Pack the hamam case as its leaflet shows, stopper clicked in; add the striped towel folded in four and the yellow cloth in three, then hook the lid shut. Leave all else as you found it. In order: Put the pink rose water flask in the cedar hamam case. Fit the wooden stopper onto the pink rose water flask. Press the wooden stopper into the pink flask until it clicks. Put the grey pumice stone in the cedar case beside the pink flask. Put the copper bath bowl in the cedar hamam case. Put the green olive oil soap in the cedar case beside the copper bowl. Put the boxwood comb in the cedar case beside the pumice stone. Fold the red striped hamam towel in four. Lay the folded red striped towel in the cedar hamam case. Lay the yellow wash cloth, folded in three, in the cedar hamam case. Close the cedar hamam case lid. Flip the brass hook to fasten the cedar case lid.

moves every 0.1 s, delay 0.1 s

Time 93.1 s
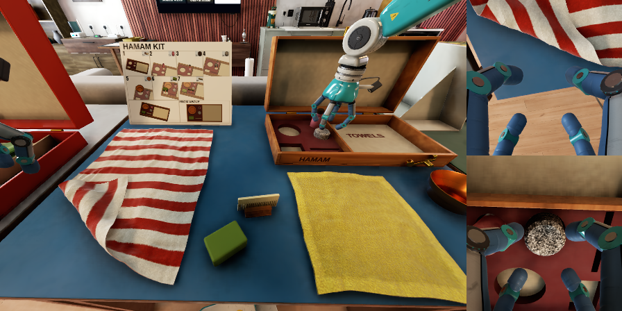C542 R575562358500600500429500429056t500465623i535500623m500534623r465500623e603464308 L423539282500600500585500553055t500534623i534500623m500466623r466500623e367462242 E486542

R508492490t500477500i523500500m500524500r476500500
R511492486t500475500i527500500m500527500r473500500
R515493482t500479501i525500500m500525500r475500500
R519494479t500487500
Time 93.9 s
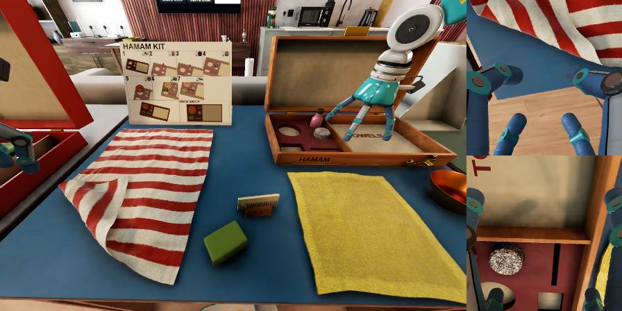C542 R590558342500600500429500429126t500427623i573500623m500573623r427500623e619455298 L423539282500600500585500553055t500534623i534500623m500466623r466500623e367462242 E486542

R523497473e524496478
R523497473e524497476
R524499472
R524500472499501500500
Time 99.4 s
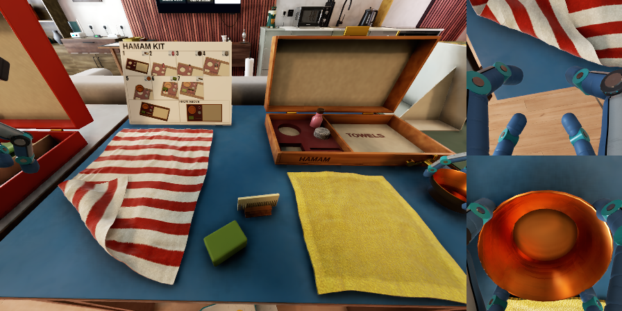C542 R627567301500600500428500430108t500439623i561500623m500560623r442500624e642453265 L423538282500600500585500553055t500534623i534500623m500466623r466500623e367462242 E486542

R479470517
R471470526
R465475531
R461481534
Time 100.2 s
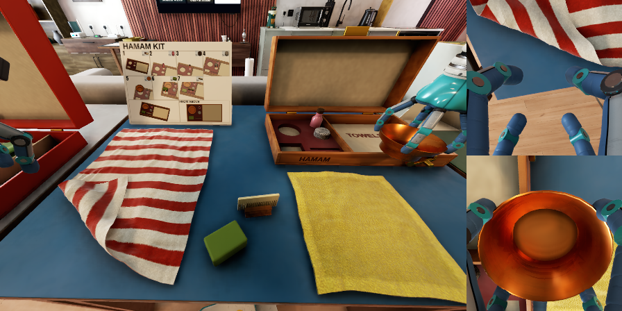C542 R597550327500600499429499430108t500439623i561500623m500560623r442500624e633454282 L423538282500600501585500553055t500534623i534500623m500466623r466500623e367462242 E486542

R459492536
R459494535m499477501
R459496535m499477501
R459497535m499477501
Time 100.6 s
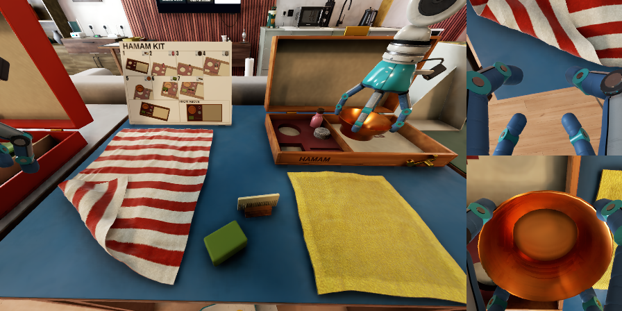C542 R579548342500600500428500431108t500439623i561500623m500560623r442500624e620457297 L423538282500600501585500553055t500534623i534500623m500466623r466500623e367462242 E486542

R459497536m499477501
R459499536m498477501
R460501534m498477501
R463503531m498477501
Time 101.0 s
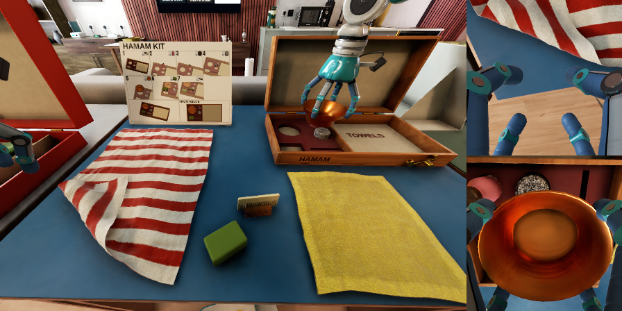C542 R561549358500600499428500431108t500439623i561500623m500560623r442500624e603463308 L423538282500600501585500553055t500534623i534500623m500466623r466500623e367462242 E486542

R467505528m498477501
R477506520m498477501
R487506511m498477501
R495503504m498477501
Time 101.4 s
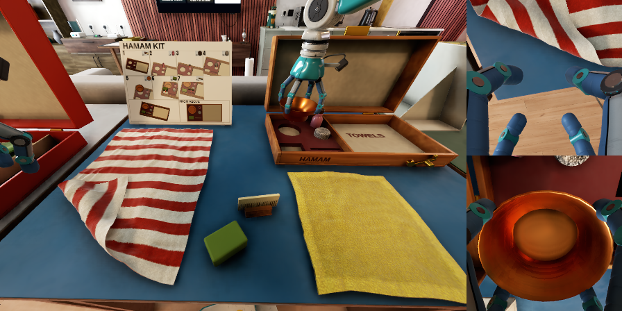C542 R550552368500600500428500431108t500439623i561500623m500560623r442500624e589470313 L423538282500600500585500553055t500534623i534500623m500466623r466500623e367462242 E486542

Rm498477501
Rm498477501
Rm498477501
Rm498477501
Rm498477501
R501501499m498477501
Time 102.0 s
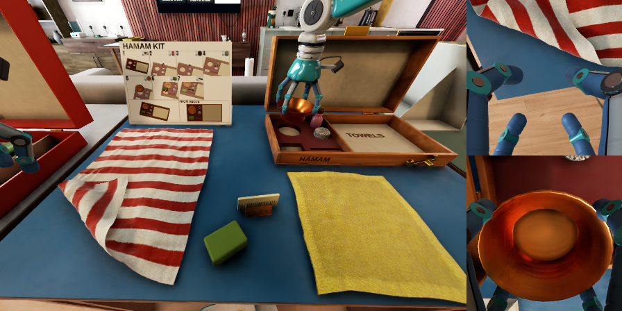C542 R550552368500600500428500431108t500439623i561500623m500560623r442500624e588470313 L423538282500600500585500553055t500534623i534500623m500466623r466500623e367462242 E486542

R501506499m498477501
R500512499m498477501
R500516500m498477501
R500519500m497477501
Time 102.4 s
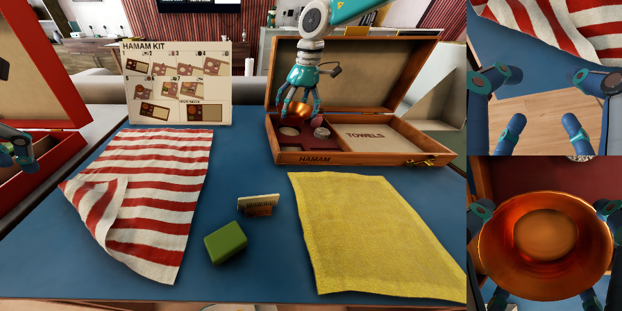C542 R550558368500600500428500430108t500439623i561500623m500560623r442500624e587474313 L423538282500600500585500553055t500534623i534500623m500466623r466500623e367462242 E486542

R500518499m497477501
R500516499m497477501
R500514499m497477501
R500511499m497477501
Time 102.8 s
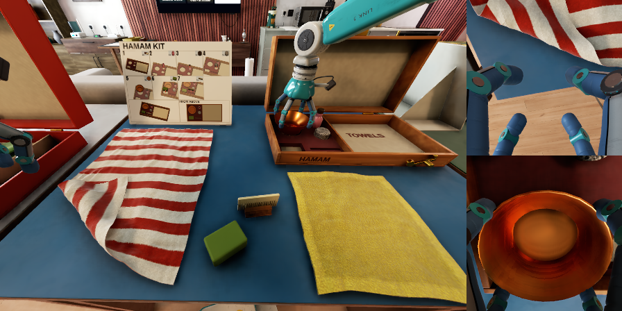C542 R550565368500600500428500431108t500439623i561500623m500560623r442500624e585479313 L423538282500600500585500553055t500534623i534500623m500466623r466500623e367462242 E486542

R499510498m497478501r520501500
R498509499m497479501r518501500
Rt500516501m497480501
Rm497482501
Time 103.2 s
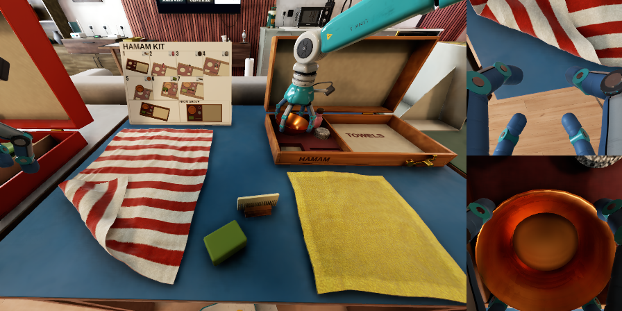C542 R551568369500600500428500431105t500439623i561500623m500557624r446500624e584481313 L423538282500600501585500553055t500534623i534500623m500466623r466500623e367462242 E486542

Rm498483501r514500501
Rm498483501
Rt500508501i488500502m499491501r507500501
Rt500500501i500500501m500500501r501500500
Rt500499500i501500500m500501500r499500500
Rt500498500i502500500m500503500r497500500
Rt500498500i501500500m500504500r495500500
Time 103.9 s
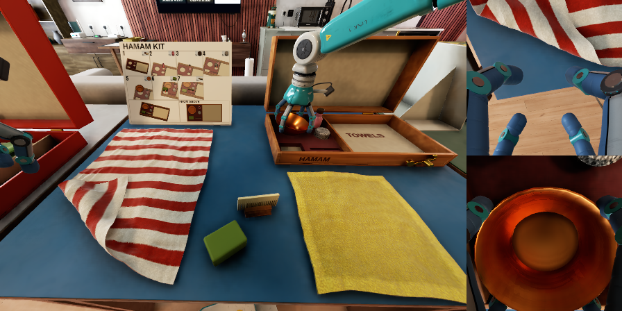C542 R551569368500600500428500431109t500436623i566500623m500558624r446500624e583482313 L423538282500600500585500553055t500534623i534500623m500466623r466500623e367462242 E486542

Rt500495500i503500501m500507500r490500500
Ri503500501m500507499r491500499
R500499499t500499500r493500499
Ri499500500r496500499
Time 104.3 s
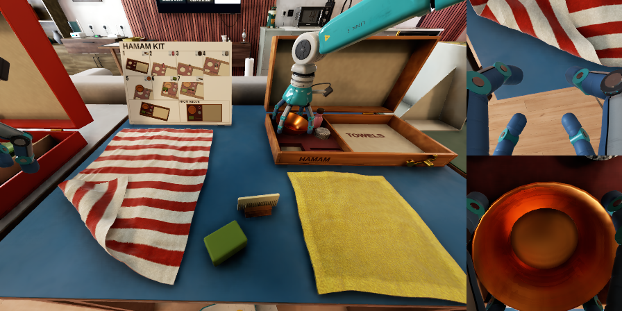C542 R550569368500600500428500431121t500431623i570500623m500565624r436500624e583482313 L423538282500600500585500553055t500534623i534500623m500466623r466500623e367462242 E486542

Rt500502501i497500500
Rm500501500
Rt500501500
R500496499i499500500
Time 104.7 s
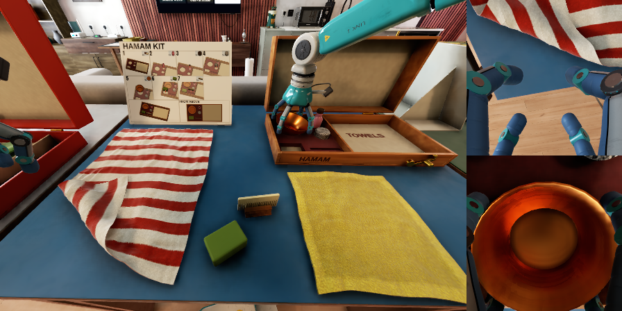C542 R550569368500600500428500431121t500433623i568500623m500567623r433500623e583482313 L423538282500600500585500553055t500534623i534500623m500466623r466500623e367462242 E486542

R500493499i499500500
R501488500
R500482500i498500500
R500480500i499500500e504486501
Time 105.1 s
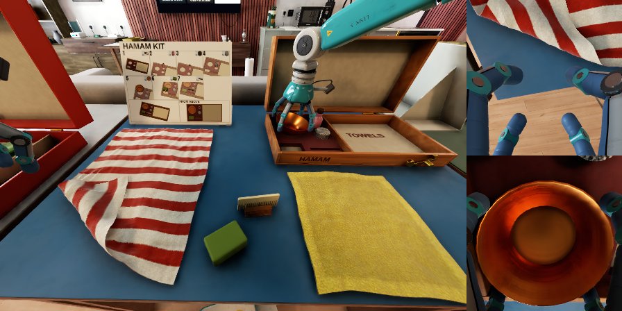C542 R550565368500600500428500431121t500433623i567500623m500567623r433500623e585479313 L423538282500600500585500553055t500534623i534500623m500466623r466500623e367462242 E486542

R500485499e502488501
R501491499i501500500
hold
R500498499
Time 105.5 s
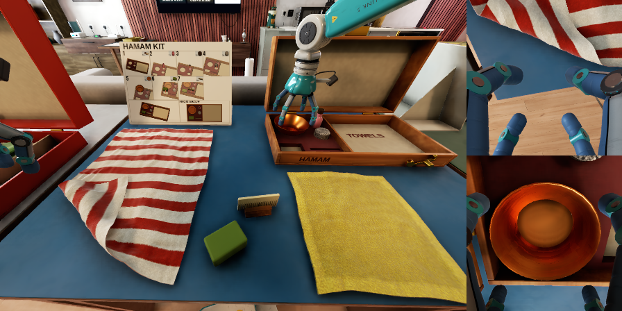C542 R550561368500600500428500431121t500433623i567500623m500567623r433500623e586475314 L423539282500600500585500553055t500534623i534500623m500466623r466500623e367462242 E486542

hold
hold
R498495495500497500500t500509500i491500500m500492500r508500500
R494491488500493500500t500512500i488500500m500488500r511500500
R487489477500485500500t500511500i488500500m500489500r511500500
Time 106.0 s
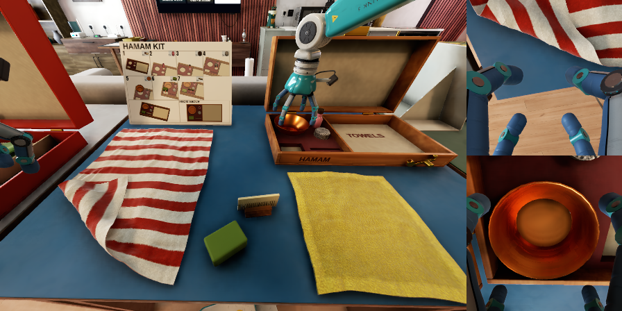C542 R549560367500600500430500428111t500438623i563500623m500563623r438500624e587473313 L423539282500600500585500553055t500534623i534500623m500466623r466500623e367462242 E486542

R480489466500478500500t500507500i488500500m500489500r511500500
R476490458500473500500t500504500i495500500m500496500r504500500
R474491455500471500500t500504500i495500500m500496500r504500500
R473493453499470500500t500500501i498500500r501500500
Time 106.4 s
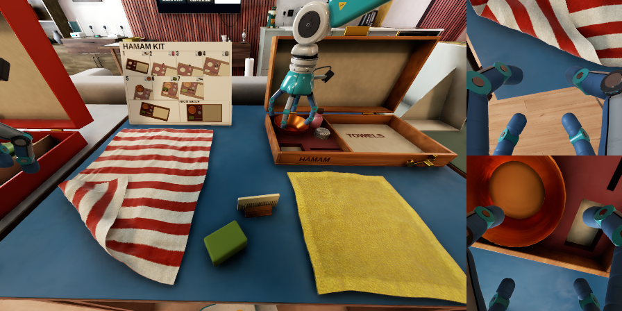C542 R540556352500600500459500409091t500447623i551500623m500552623r448500623e590467313 L423539282500600500585500553055t500534623i534500623m500466623r466500623e367462242 E486542

R472495452499469501500i490500500m500491500r509500500
R472496451500469501500t500501500i499500500m500497500r503500500
R473497452500469500500t500503500i496500500m500497500r503500500
R472497453500469500500t500510499i490500499m500489499r511500499
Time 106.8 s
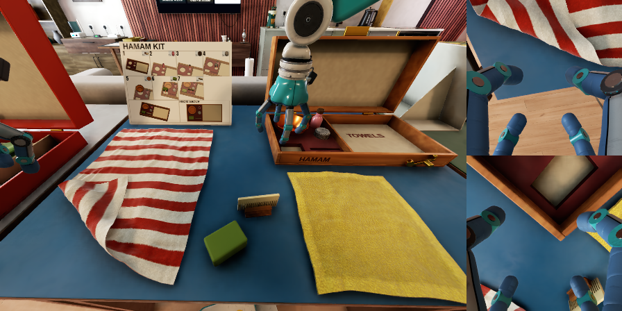C542 R529555331500600500504500400085t500448624i546500623m500547623r453500623e587464314 L423539282500600500585500553055t500534623i534500623m500466623r466500623e367462242 E486542

R472498452499469500500t500502500i502500500m500502500r498500500e477497505
R473499452499470500500i505500500r496500500e475498505
R473499453500470501500e471500503
R473501453500470501500
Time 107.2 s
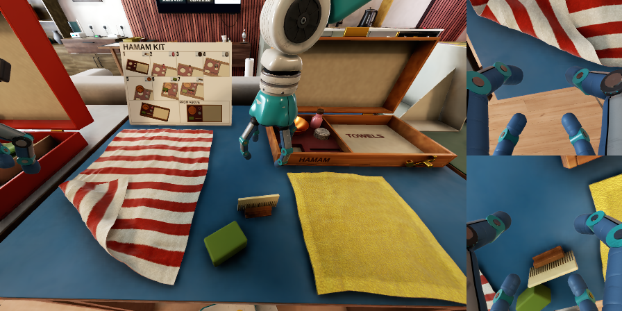C542 R517555311500600500549500413082t500452624i546500623m500547623r453500623e576463315 L423539282500600500585500553055t500534623i534500623m500466623r466500623e367462242 E486542

R472502452500469500500
R473504452500470500500
R473505453500470500500
R476508457500472500500
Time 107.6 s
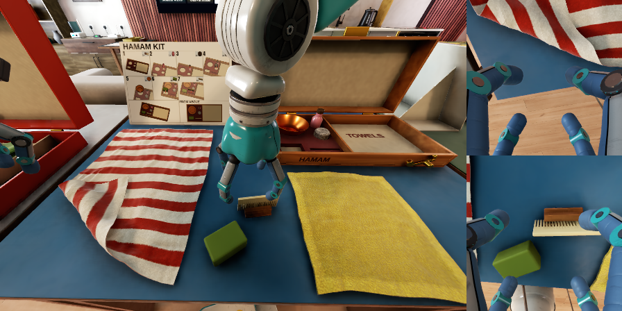C542 R505557290500600500583500444084t500451624i548500623m500548623r452500623e559467315 L423539282500600500585500553055t500534623i534500623m500466623r466500623e367462242 E486542

R479511463500476501500
R486512475500484501500
R493510486500492500500e484508495
R498506494e491503497
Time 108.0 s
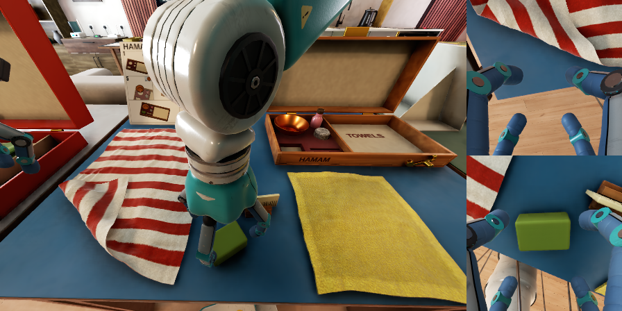C542 R497562277500600500596500472084t500451624i548500623m500549623r452500623e547471312 L423539282500600500585500553055t500534623i534500623m500466623r466500623e367462242 E486542

hold
R500499500
hold
Rt500504500i496500500m500496500r504500500
R502504499t500503500i495500500
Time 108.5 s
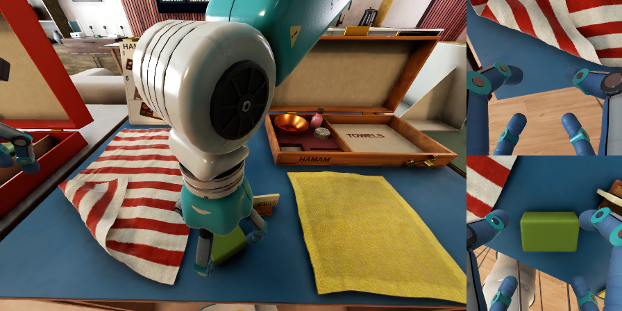C542 R496563276500600500596500473084t500451624i548500623m500548623r452500623e546471312 L423539282500600500585500553055t500534623i534500623m500466623r466500623e367462242 E486542

R504510499t500508499i488500499m500489499r511500499
R505517499t500501500i498500500m500498500r502500500
R504521499500499500500t500500499i502500500
R503519499t500499500
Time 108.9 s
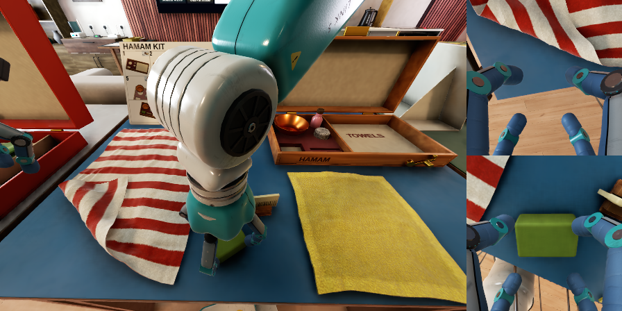C542 R498569276500600500596500473072t500456623i541500623m500542623r458500623e547477311 L423539282500600501585500553055t500534623i534500623m500466623r466500623e367462242 E486542

R501513499r498500500
R501506499
hold
hold
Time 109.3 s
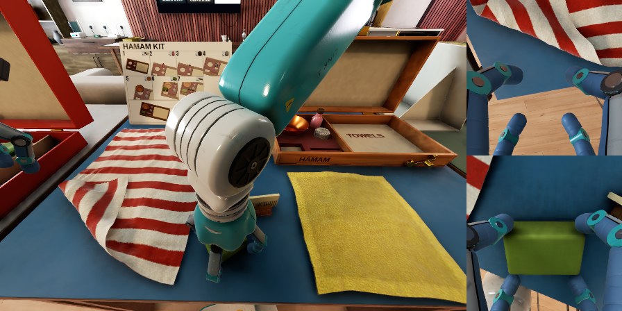C542 R498574276500600500596500474074t500456623i544500623m500544623r456500623e547480311 L423539282500600500585500553055t500534623i534500623m500466623r466500623e367462242 E486542

Rt500504500i496500500m500496500r504500500
Rt500505500i495500500m500495500r505500500
R500499500t500505500i495500500m500495500r505500500
Rt500505500i495500500m500495500r505500500
Rt500505500i495500500m500495500r505500500
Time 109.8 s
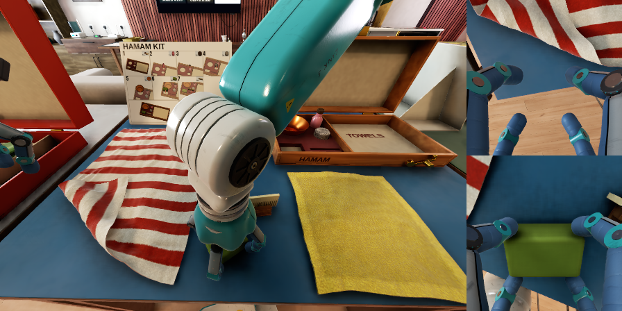C542 R498574277500600500596500474064t500462623i539500623m500539623r461500623e547480311 L423539282500600500585500553055t500534623i534500623m500466623r466500623e367462242 E486542

R500499499t500501500i499500500m500498500r501500500
Rt500504499i494500499m500493499r507500499
Rt500509498i487500498m500486497r513500497
Rt500513497i482500496m500481495r519500495
Rm500483495r517500495
hold
Rr516500496
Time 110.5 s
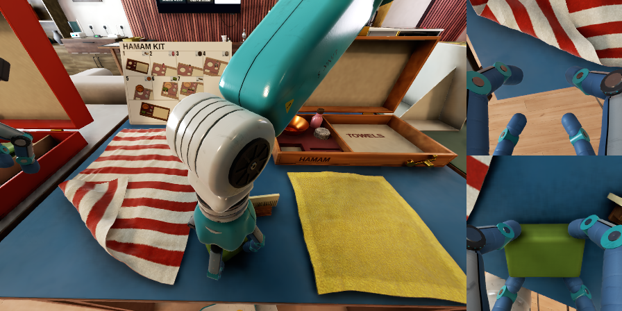C542 R498574276500600500596500474059t500464623i537500623m500536623r463500623e547480311 L423539282500600500585500553055t500534623i534500623m500466623r466500623e367462242 E486542

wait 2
R501492500
R502484502500501500500
R504472506500502500500
R508462510500503500500
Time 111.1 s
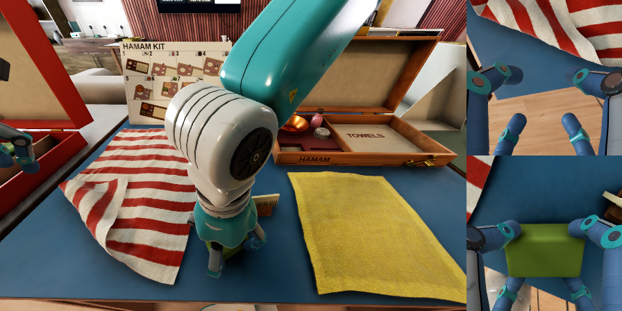C542 R499570277500600500596500473059t500464623i537500623m500536623r463500623e549475312 L423539282500600500585500553055t500534623i534500623m500466623r466500623e367462242 E486542

R514458518500504500500e525464508
R520460527500506500500e533463507
R524467534500508500500e539469504
R527476539500509500500e544477502
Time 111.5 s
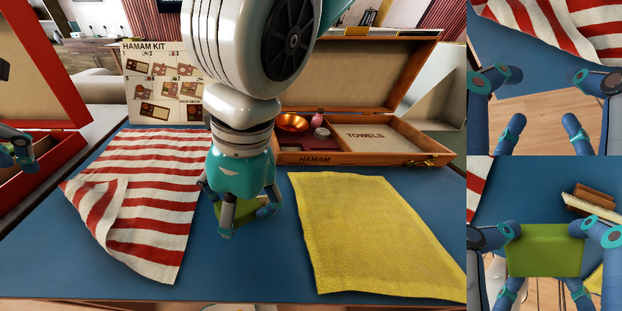C542 R506553287500600500594500465059t500464623i537500623m500536623r463500623e563461315 L423539283500600501585500553055t500534623i534500623m500466623r466500623e367463242 E486542

R530483541500509500500e544484499
R531487543500510500500e543487497
R532493543500510499500e538493495
R532497544500510499500e535496494
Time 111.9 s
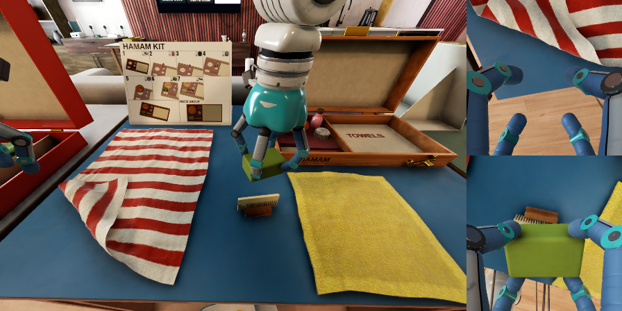C542 R519547305500600500588500452059t500464623i537500623m500536623r463500623e581455314 L423539283500600501585500553055t500534623i534500623m500466623r466500623e367463242 E486542

R532501544501510500500e529501494
R532503544501510500500
R532507542500510499500
R531509542500510499500
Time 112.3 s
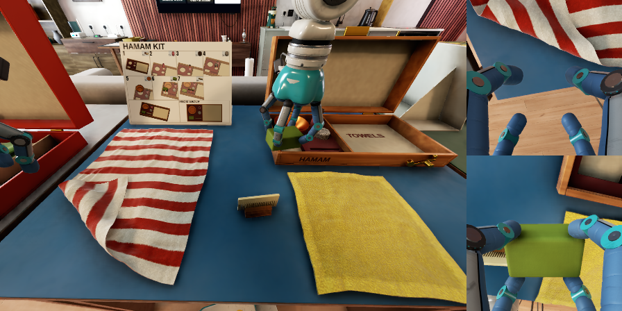C542 R533547324500600500580500439059t500464623i537500623m500536623r463500623e593456311 L423539283500600501585500553055t500534623i534500623m500466623r466500623e367462242 E486542

R528511539501509500500
R524513533501508500500
R517512522501505500500
R509509511501503500500
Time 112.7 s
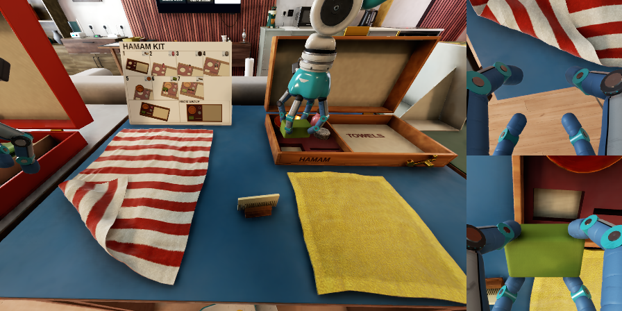C542 R544553340500600500571500430059t500464623i537500623m500536623r463500623e597461311 L423539282500600500585500553055t500534623i534500623m500466623r466500623e367462242 E486542

R504504504
hold
hold
hold
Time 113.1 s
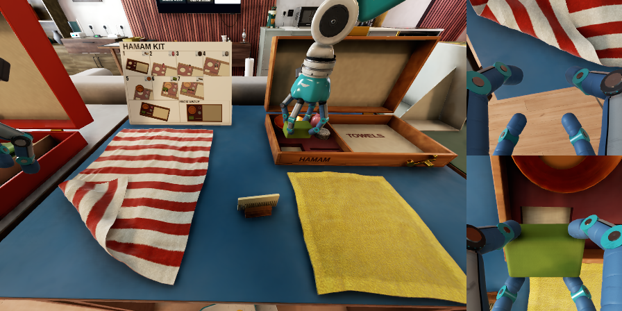C542 R546555342500600500570500428059t500464623i537500623m500536623r463500623e597462311 L423539282500600500585500553055t500534623i534500623m500466623r466500623e367462242 E486542

R500504499
R501510499500501500500
R501515499
R501518500500501500500
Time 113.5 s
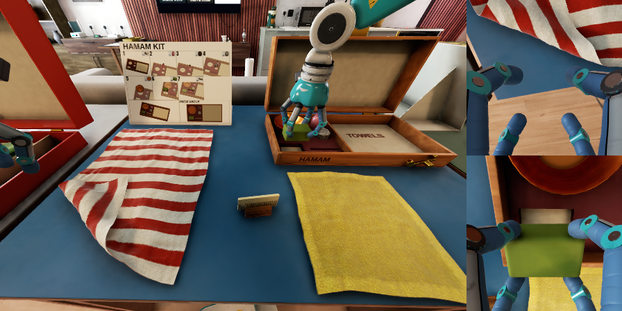C542 R546560342500600500569500428059t500464623i537500623m500536623r463500623e596465311 L423539282500600500585500553055t500534623i534500623m500466623r466500623e367462242 E486542

R502518500i484499496r516499497
R501517499500501500500i484499496r516499497
R500515499i484499496r516499497
R500514499i484499496r516499496e493508502
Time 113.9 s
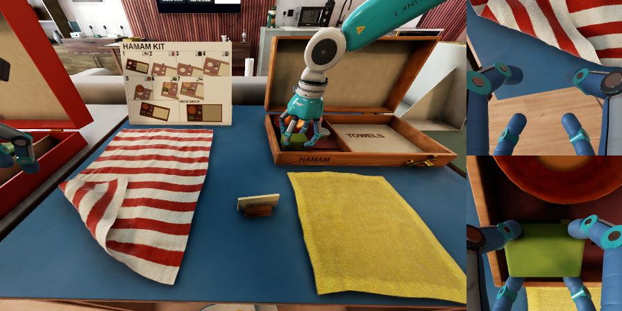C542 R546568342500600500568500427059t500464623i537500623m500536623r463500623e594470312 L423539282500600500585500553055t500534623i534500623m500466623r466500623e367462242 E486542

R500511499i484499496r516499496
R500507499i484499496r516499496
R501503499i484499496r516499496
Ri484499496r516499496
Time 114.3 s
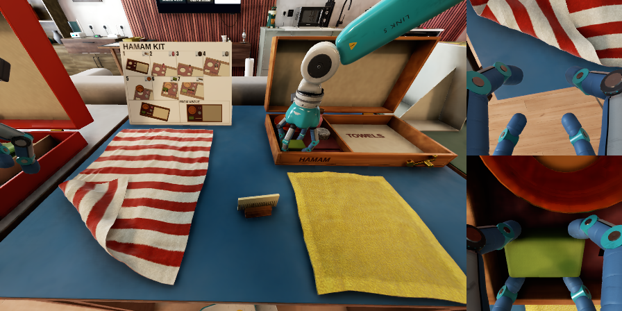C542 R546572342500600500568500427059t500464623i537500623m500536623r463500623e593472312 L423539283500600501585500553055t500534623i534500623m500466623r466500623e367462242 E486542

Ri484499496r516499496
Ri484498496m501484496r516498496
R500500499t500509498i488499497m500488497r512499497
Rt500503499i496500499m500496499r504500499
Rt500499500i501500500m500501500r499500500
Rt500498500i502500500m500502500r498500500
Rt500497500i503500500m500503500r497500500
Rt500496500i504500500m500504500r496500500
Rt500494500i506500500m500506500r494500500
Rt500496500i504500500m500506500r494500500
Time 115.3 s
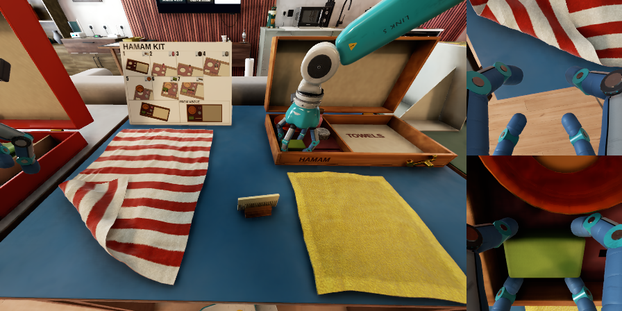C542 R546572342500600500568500427067t500459623i541500623m500540623r460500623e593472312 L423539282500600500585500553055t500534623i534500623m500466623r466500623e367462242 E486542

Rt500498500i501500500m500506500r494500500
Rm500506500
Rm500506500r495500500
Rm500506500r495500500
R500498497r495500500
R500495497m500506500
R500490497r495500500
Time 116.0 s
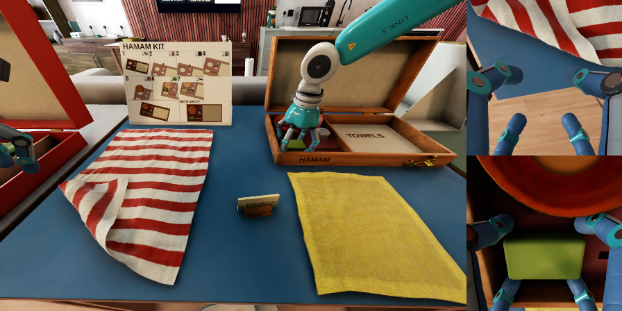C542 R546572343500600500568500427073t500456623i544500623m500543623r457500623e593472312 L423539282500600500585500553055t500534623i534500623m500466623r466500623e367462242 E486542

R500482497
R500477499r499500500
R500480500m500498500r502500500
R500486500m500496500r503500500
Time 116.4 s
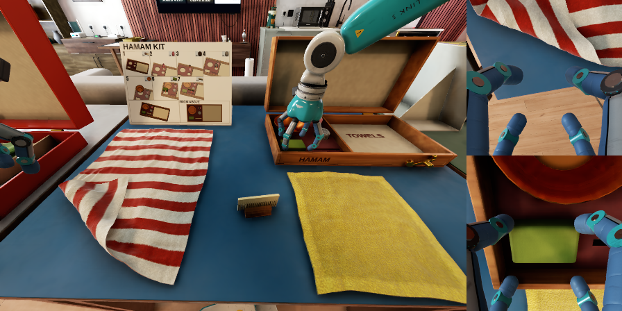C542 R546565342500600500568500427078t500456623i544500623m500548623r453500623e595467312 L423539282500600500585500553055t500534623i534500623m500466623r466500623e367462242 E486542

Rr503500500
hold
hold
R498494496t500508500i492500500m500492500r508500500
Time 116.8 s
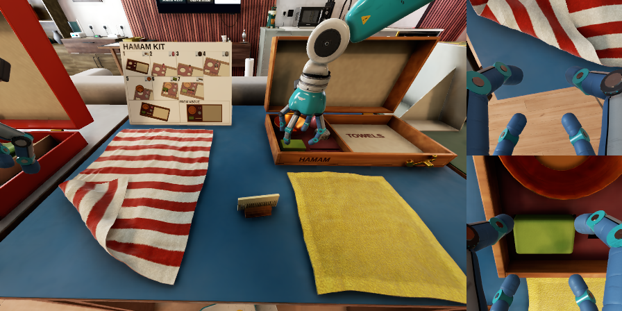C542 R546563342500600500568500427075t500456623i544500623m500544623r456500623e595466311 L423539282500600500585500553055t500534623i534500623m500466623r466500623e367462242 E486542

R494488491500499500500t500512500i488500500m500488500r512500500
R487484481500498500500t500511500i489500500m500488500r512500500
R480483471500498500500t500503499i495500499m500494499r506500499
R475484463500497500500t500503500i498500500m500497500r503500500
